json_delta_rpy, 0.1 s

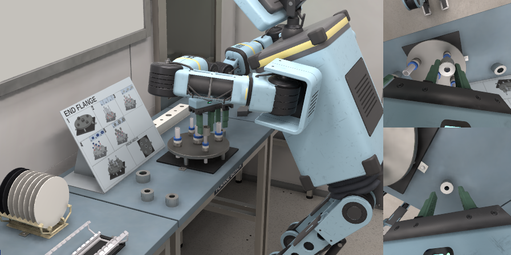R 447 -210 63, -1 1 -100, 78 -63 -1, 53. L 393 55 139, 0 0 -100, 47 88 0, 34. Base. Camera -411 1769 908, 42 -83 -37, -90 -45 -1

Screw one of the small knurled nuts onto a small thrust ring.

{"left": {"position": {"x": -0.1, "y": -0.2, "z": -4.5}, "grip": 0.23}}
